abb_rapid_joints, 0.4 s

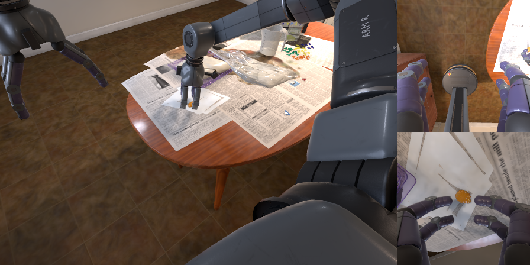R joints -53 125 19 81 -50 52 34, 650 -424 18, 9 12 -99, -81 59 0, 40, tips 22 -30 156, 22 29 156, -22 30 156, -22 -30 156. L joints 107 18 -93 72 -75 97 -36, 615 -48 279, 0 0 -100, 0 -100 0, 151, tips 22 88 176, 22 -88 176, -22 -88 176, -22 88 176. Torso joints 524. Camera 111 -49 592, 51 -41 -76, -62 -78 0
T_ROB_R: MoveAbsJ [-53.2,125.0,18.7,80.6,-50.3,52.0,34.4], vmax, fine, tool0;
T_ROB_R: g_MoveTo 40.4;
T_ROB_R: Set_thumb [22.1,-30.1,156.4];
T_ROB_R: Set_index [22.1,29.5,155.8];
T_ROB_R: Set_middle [-22.1,29.6,155.8];
T_ROB_R: Set_ring [-22.1,-29.8,155.8];
T_ROB_L: MoveAbsJ [107.0,18.2,-93.0,71.8,-75.3,97.3,-35.9], vmax, fine, tool0;
T_ROB_L: g_MoveTo 151.3;
T_ROB_L: Set_thumb [22.1,87.6,175.9];
T_ROB_L: Set_index [22.1,-87.6,175.9];
T_ROB_L: Set_middle [-22.1,-87.6,175.9];
T_ROB_L: Set_ring [-22.1,87.7,175.9];
Set_torso [523.6];

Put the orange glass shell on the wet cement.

T_ROB_R: MoveAbsJ [-55.1,125.4,19.4,79.7,-49.6,51.4,32.6], vmax, fine, tool0;
T_ROB_R: g_MoveTo 40.7;
T_ROB_R: Set_thumb [22.1,-30.2,156.4];
T_ROB_R: Set_index [22.1,30.3,155.9];
T_ROB_R: Set_middle [-22.1,30.5,156.0];
T_ROB_R: Set_ring [-22.1,-30.1,155.9];
